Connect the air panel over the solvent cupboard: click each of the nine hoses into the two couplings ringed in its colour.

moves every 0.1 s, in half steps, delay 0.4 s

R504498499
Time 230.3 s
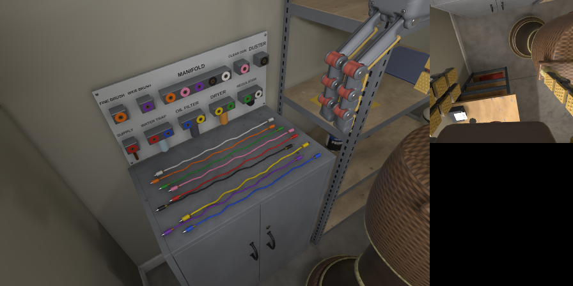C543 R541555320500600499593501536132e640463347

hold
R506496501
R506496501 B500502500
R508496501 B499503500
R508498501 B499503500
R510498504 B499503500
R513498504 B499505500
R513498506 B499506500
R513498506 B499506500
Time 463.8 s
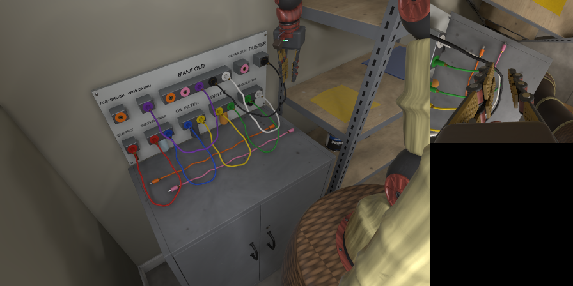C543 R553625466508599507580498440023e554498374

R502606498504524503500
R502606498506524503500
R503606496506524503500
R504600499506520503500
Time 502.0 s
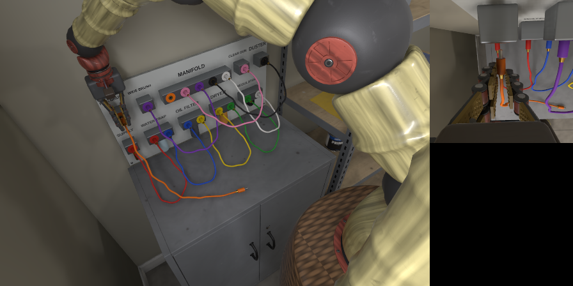C543 R402622416496600506587501550012e485513352

R486488522508500503500
R484488526507500505500
R481486531
R478484533509500508500
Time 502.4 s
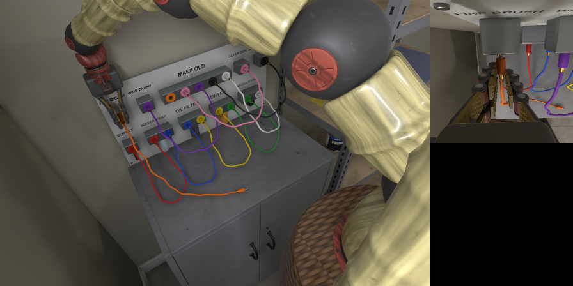C543 R400622419497600504587501550012e483518355

R479484531
hold
R482484525
R492488513505500507500
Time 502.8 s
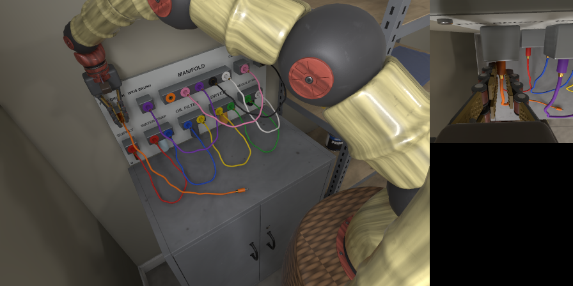C543 R400622420498600505587500550013e481522357

R500492502503500505500
R505494495501500504500
R510496489500500502500
R510496488
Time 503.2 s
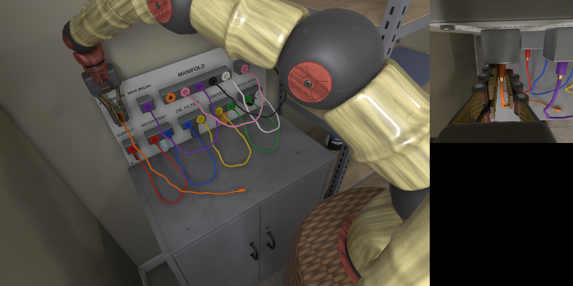C543 R399622421498600505587499550012e480523357

hold
hold
R507496495498500500511
R504496499
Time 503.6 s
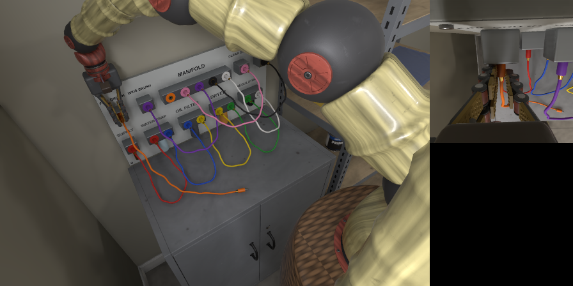C543 R399622421496600505587500550012e482520356

R504496499500500500500
R504496499
hold
hold
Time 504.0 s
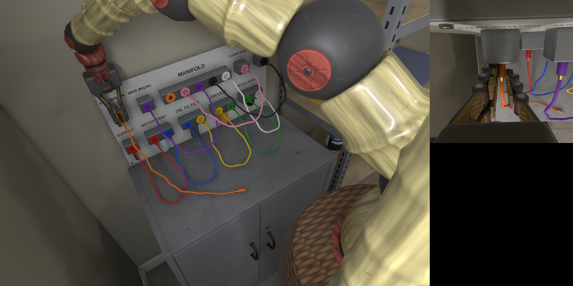C543 R399622421496600505587501550012e483518355

R504492499
R505482495
R510468488
R513460484
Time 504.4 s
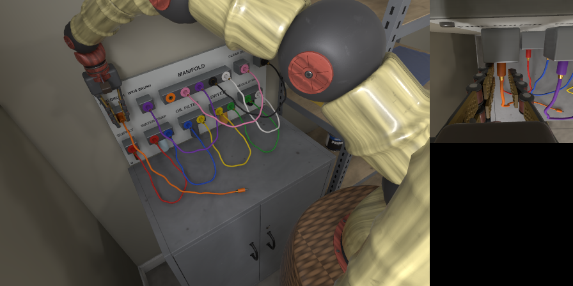C543 R399622421496600505587500550024e482519356

R519468485500504500500
R526484488500510500500
R543496487500518500500
R559494486500526500500
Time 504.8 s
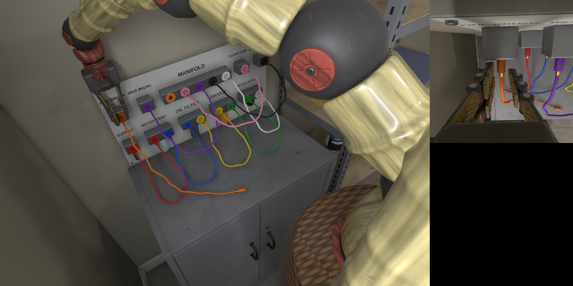C543 R400617419496600505587501550024e484515354

R577494478500534502500
R587494474500538502500
R590496472500540500500
R587500474500540500500
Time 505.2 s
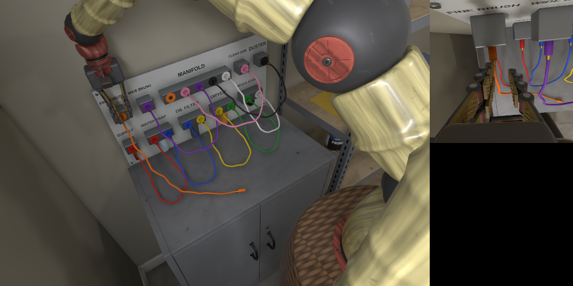C543 R408616417497600506592501539024e489508351

R585508476500540500500
R585516476500538500500
R583524475500538500500
R583530477500540500500
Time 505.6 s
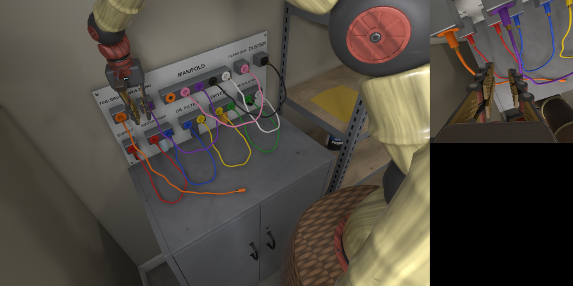C543 R426616411497600507599502511024e500496346

R581534477500540500500
R579538477500540500500
R577540476500540500500
R579540477500538498500
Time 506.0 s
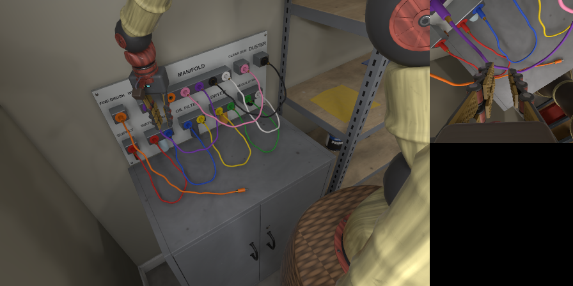C543 R443621407498600508598503482024e508491343

R579538477500538498500
R577540476502540500500
R575544478502540500500
R570548479502540500500
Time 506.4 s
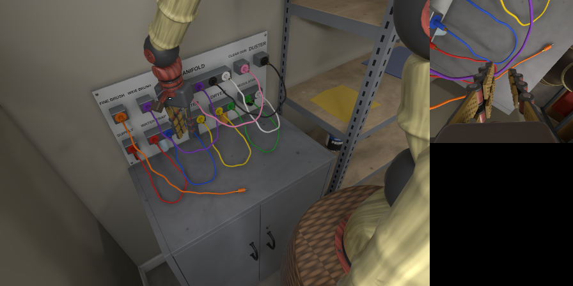C543 R457629403500600508591503458024e512489342

R564556482502540500500
R560562482500538500500
R558566483500538500500
R555566485502540498500
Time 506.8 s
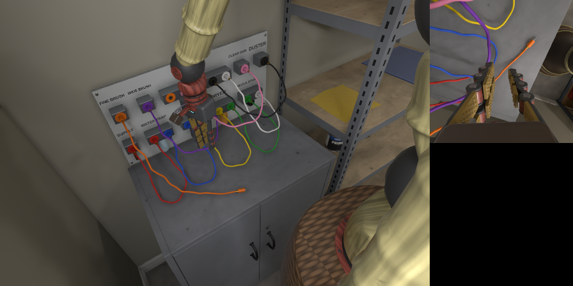C543 R474640398502600508572504431024e518489343

R554568483502540498500
R554568483502538500500
R551568484502536500500
R547566487502534500500
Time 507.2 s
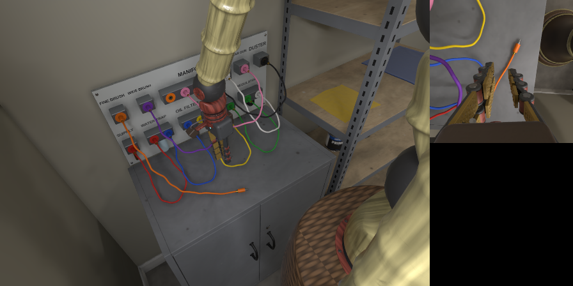C543 R486655394505600507549504413024e517495347

R538562490502526500500
R528552492502518500500
R517536497502510500500
R509522497
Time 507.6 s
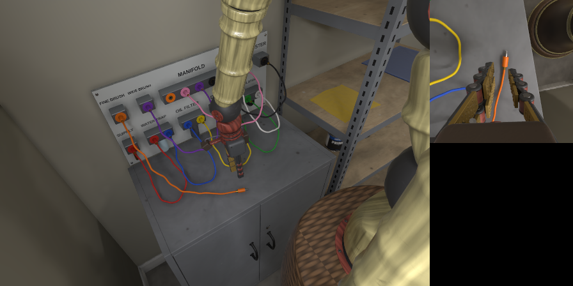C543 R496670391507600506524505403024e517504354

R504508499
hold
hold
hold
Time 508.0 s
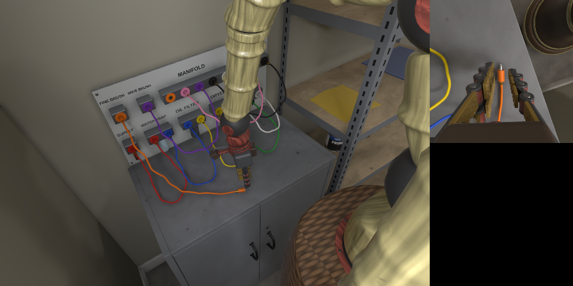C543 R500679391507600506515505401024e516511357

R492506499
R480518499500502500500
R468530499
R462536498
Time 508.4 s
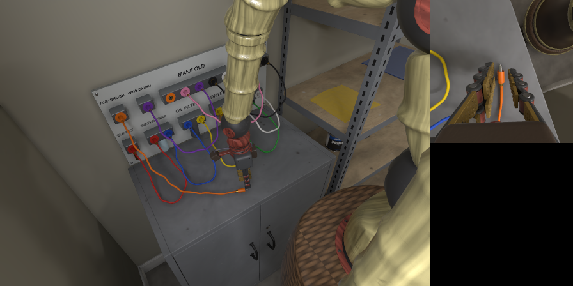C543 R500679390507600507515505401024e516512357

R470538497500500500500
R484536497
R496526499
R502516500
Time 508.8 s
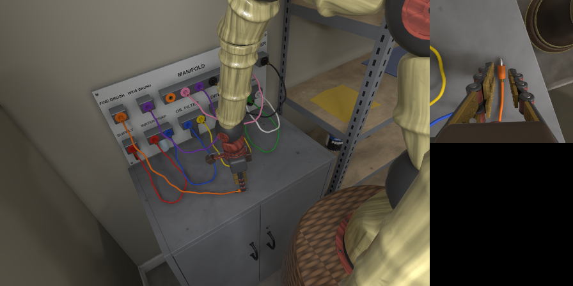C543 R494686391508599506514505401024e510518358

hold
R504506501502500500477
hold
hold
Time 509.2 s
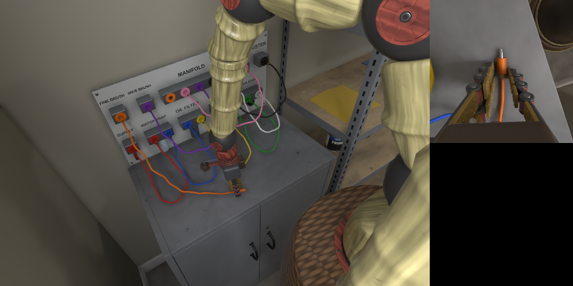C543 R491691391508599506514505401024e508523359

hold
hold
hold
hold
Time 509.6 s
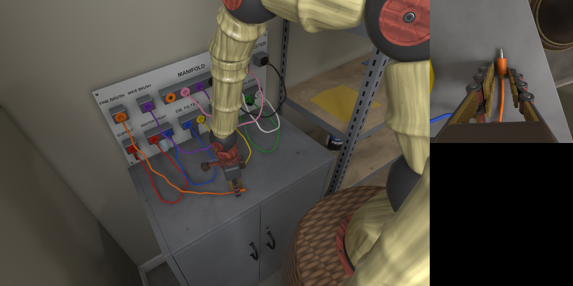C543 R491691391508600506514505401024e507524360

hold
R505504497500500500500
hold
hold
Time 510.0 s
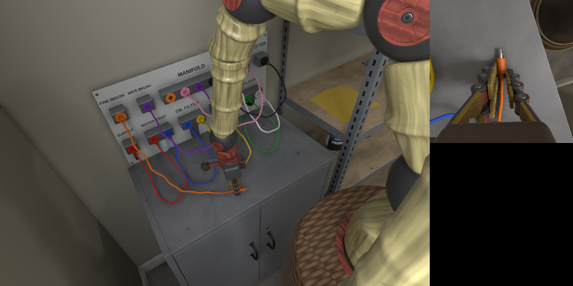C543 R491692391508599506514505401013e508524360

hold
hold
hold
R505500497
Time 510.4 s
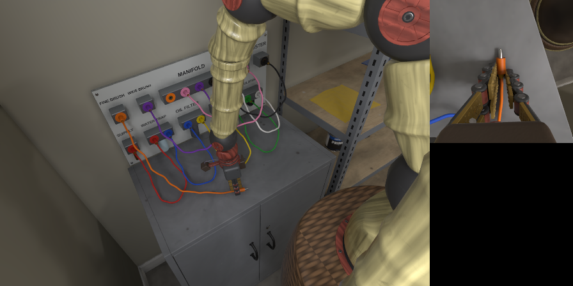C543 R491692391508600506514505401013e508524360

R504496499
R502484498500498500500
R500468500500496500500
R495446503500490500500
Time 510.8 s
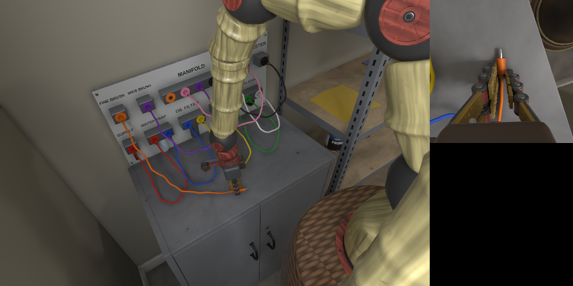C543 R491692391508599506514505401012e508524359

R491430507500484500500
R484414512498476500500
R479404515498472498500
R475398518498468498500
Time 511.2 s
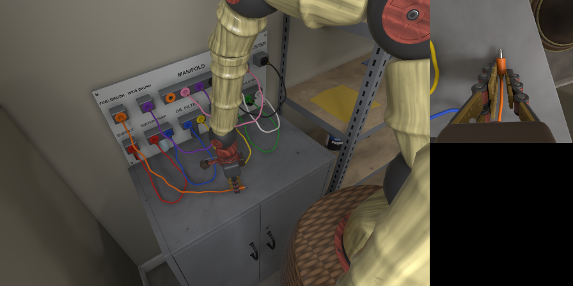C543 R490686391508599507518505402012e509519358

R472396520498464500500
R470396519498464500500
R472400520498464500500
R472410520498464500500
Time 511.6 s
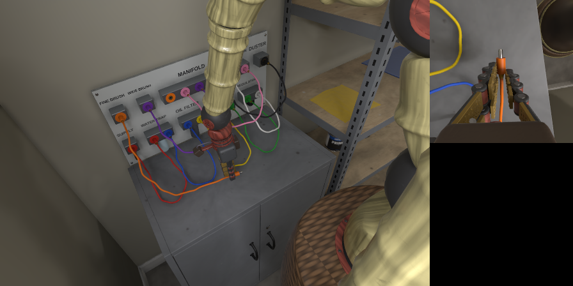C543 R486667394507599508537505407012e512505352

R472424522498462500500
R474442524498462498500
R473454526498464498500
R475468526498464500500
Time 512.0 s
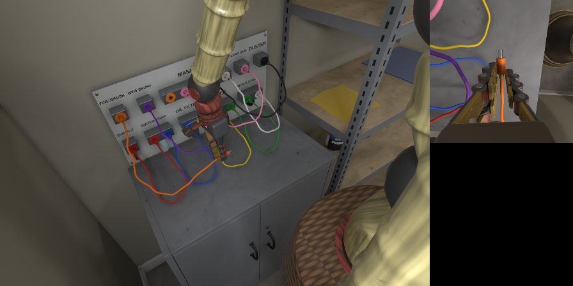C543 R479647399504600509560504420012e517493345

R477476527500462500500
R477478527500462500500
R477476527500462500500
R477478527500462500500
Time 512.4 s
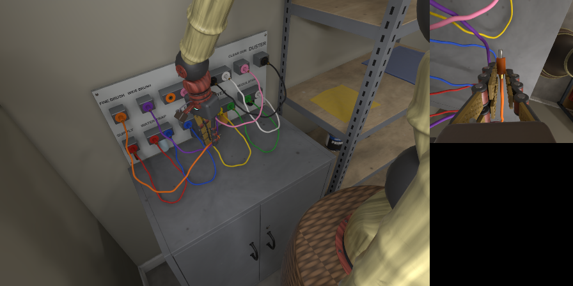C543 R473637404504600509580502440012e518490344

R477480527500462500500
R475478526500464500500
R476478524500464500500
R475478526500462500500
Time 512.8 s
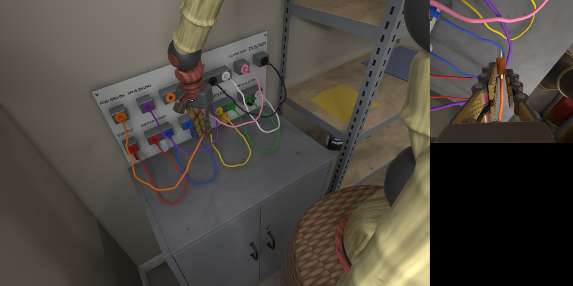C543 R468633410502600509593502464012e516491346

R477478527500462500500
R477478527500462500500
R475478526502462500500
R475478526502464500500
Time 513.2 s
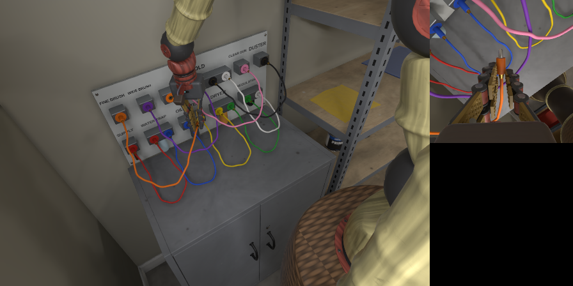C543 R462630415500600509599501487012e515491348

R475478526500464500500
R477478529500464500500
R477482529500466500500
R476486533502472500500
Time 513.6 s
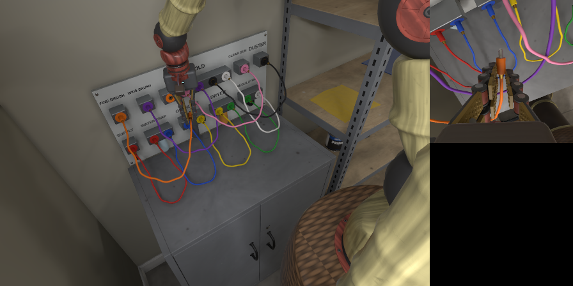C543 R457626421498600509599501515012e514493350

R476490537502478500500
R478494535500484500500
R483496532500490500500
R488498522
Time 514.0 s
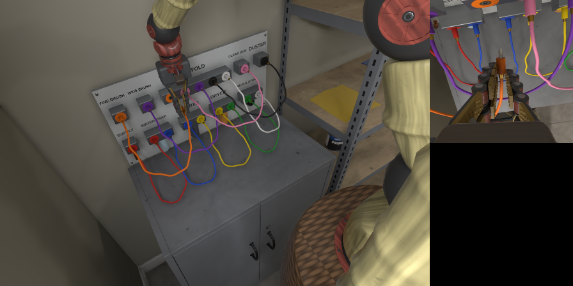C543 R450622429496600509591500542012e511496354

R494500513
R499496506
hold
hold
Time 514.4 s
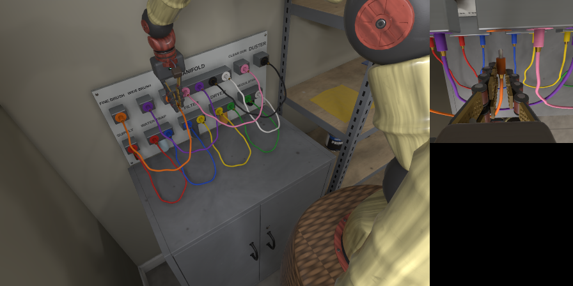C543 R446622436496600508587500549012e508500359

hold
hold
hold
R499496504500498500500
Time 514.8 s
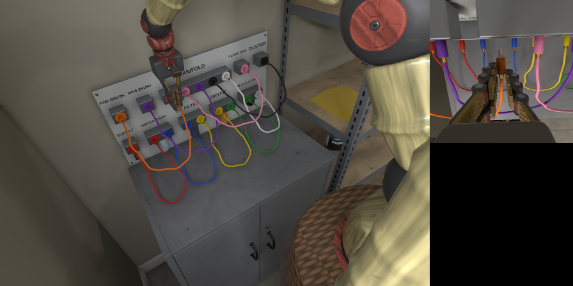C543 R445622437495600509587500549012e508501359

R496496510
R493496515498498502500
R491496519498498502500
R492496521
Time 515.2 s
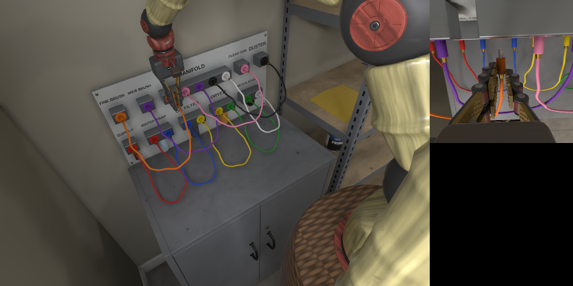C543 R445622437495600509587500550012e507501359

R493496517
R491492519504500503500
R486490524508500503500
R485488528508500503500
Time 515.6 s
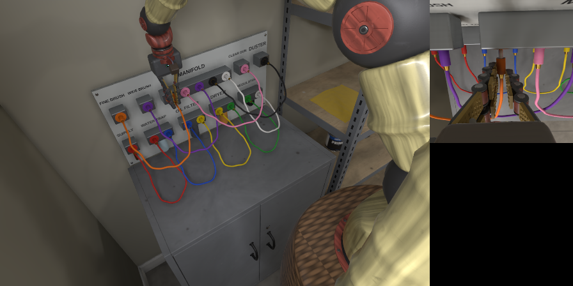C543 R443622441495600507586501551012e506505363

R480486533509500506500
R480484537
R480484533
R480484533511500508500
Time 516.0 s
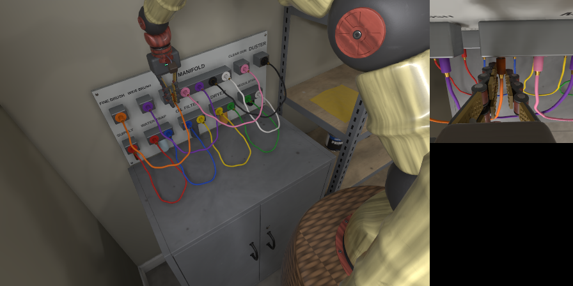C543 R442622443496600507586500551012e505507364

R483486530
R491490519507500505500
R499492506504500503500
R502494498502500502500
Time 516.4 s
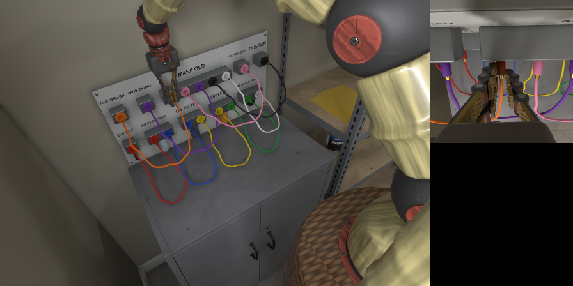C543 R441622444496600507586500551013e503510366

R507496493
R508496491
Re495494505
R508496491500500500500
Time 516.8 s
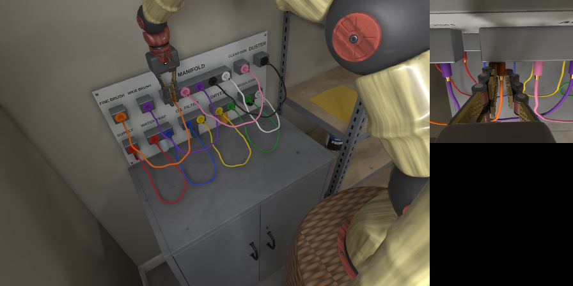C543 R441622444496600507586500551012e504508365

hold
R507496493498500500511
R505496495
R502498498500500500500
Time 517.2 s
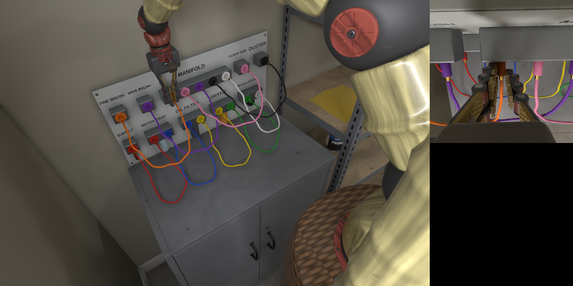C543 R441622444495600508586501551012e505506364

hold
R502498498
hold
hold
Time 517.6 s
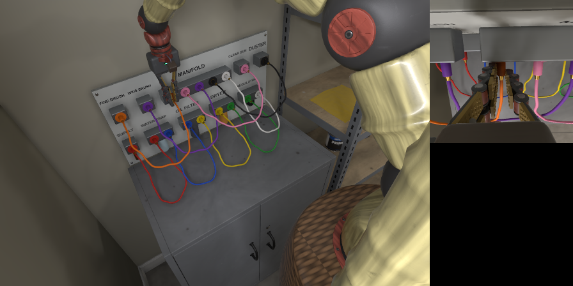C543 R441622444495600508586501551012e505506364

R504490499
R507482495
R510468489
R513460484
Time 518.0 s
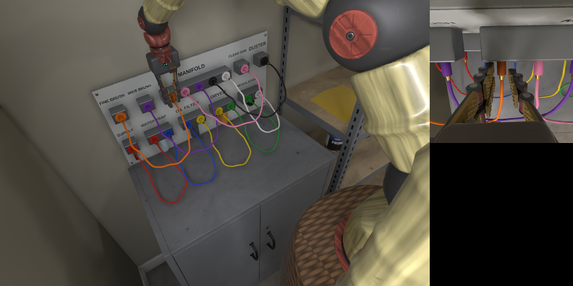C543 R441622444495600508586501551023e504506364

R511460482
R511464480
R517460472
R525448460500500500537
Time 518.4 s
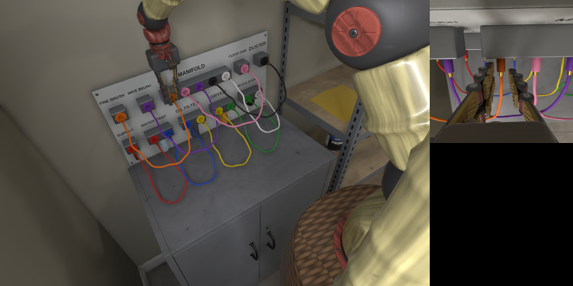C543 R442617442495600508586501551023e506502362

R536444441
R547446425
R553458414
R556470410
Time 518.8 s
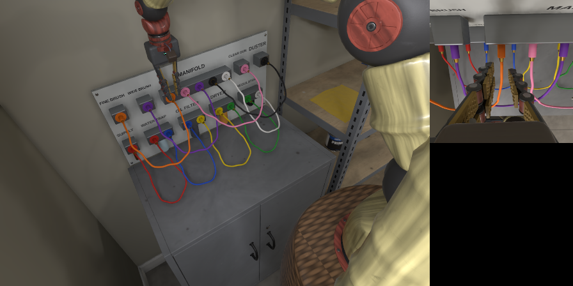C543 R445609437494600508586501551023e510495356

R551482415
R542486430
R531490448
R521492469
